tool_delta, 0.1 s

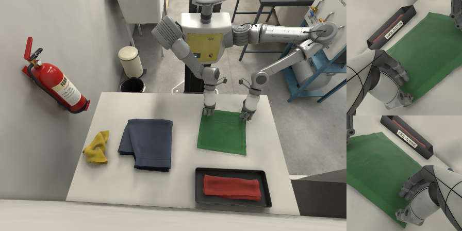R 190 887 525, -1 100 -2, -8 -2 -100, 28, tips 15 29 134, 25 72 135, 7 73 135, -11 73 131. L 391 887 493, -1 100 -3, 28 3 96, 27, tips 15 -29 134, 25 -73 135, 6 -72 136, -12 -74 131. Base. Camera 919, -4 87 49, 100 4 0

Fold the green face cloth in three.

R500499502500500500501t500500500i500500500m500499500r500500500 L501500503500500500501t500500500i500500500m500499500r500500500 B500500500
